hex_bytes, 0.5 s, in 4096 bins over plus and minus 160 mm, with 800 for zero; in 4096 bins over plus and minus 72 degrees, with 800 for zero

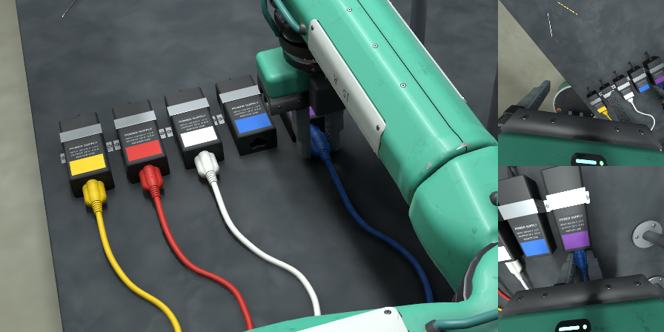R 27 606 641, 0 100 1, 96 -1 27, 21. L -244 423 814, 0 100 0, 87 0 -49, 110. Camera 624, -6 70 71, 100 8 0

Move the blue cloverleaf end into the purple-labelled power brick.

8A98017FF7FF80E7F0FEE7FF7FE8058008007FE000
